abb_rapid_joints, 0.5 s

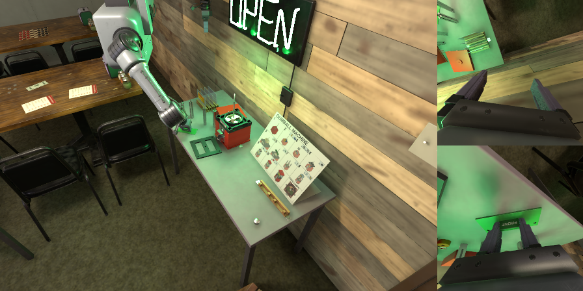R joints 42 34 -114 100 -9 -33 51, 245 -33 753, 14 43 -89, -95 31 0, 39. L joints -12 122 4 107 -70 27 117, 395 506 1212, 0 0 -100, 0 100 0, 94. Torso joints 546. Base. Camera 398 -1336 1854, 3 72 -70, 100 -5 0
T_ROB_R: MoveAbsJ [41.6,33.8,-113.5,99.9,-9.0,-32.7,50.8], vmax, fine, tool0;
T_ROB_R: g_MoveTo 38.8;
T_ROB_L: MoveAbsJ [-12.3,122.2,4.2,107.3,-70.4,26.9,116.8], vmax, fine, tool0;
T_ROB_L: g_MoveTo 94.0;
Set_torso [546.2];
Set_base [0.0,0.0,0.0];

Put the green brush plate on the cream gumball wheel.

T_ROB_R: MoveAbsJ [48.3,40.4,-108.0,113.5,-20.8,-38.2,62.6], vmax, fine, tool0;
T_ROB_R: g_MoveTo 28.8;
T_ROB_L: MoveAbsJ [-12.4,122.2,4.3,107.4,-70.3,26.8,116.9], vmax, fine, tool0;
Set_torso [547.0];
Set_base [-0.1,0.0,0.0];
